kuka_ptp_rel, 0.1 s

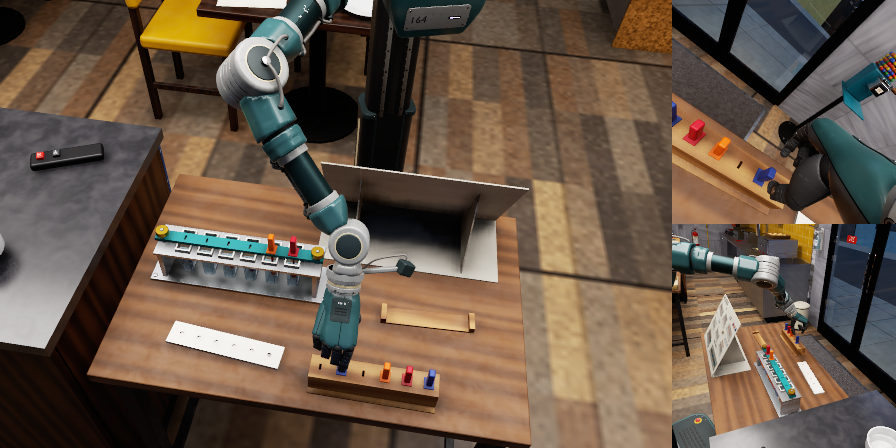R joints 83 40 -124 76 -137 40 -89, 648 -263 120, 0 -1 -100, 95 -32 0, 22, tips 15 21 125, 15 73 126, 6 43 74, -10 40 66, -22 39 60. Torso joints 882. Base. Camera 1171 -409 1099, -64 14 -75, 18 98 4

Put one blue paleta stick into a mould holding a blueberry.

; hold
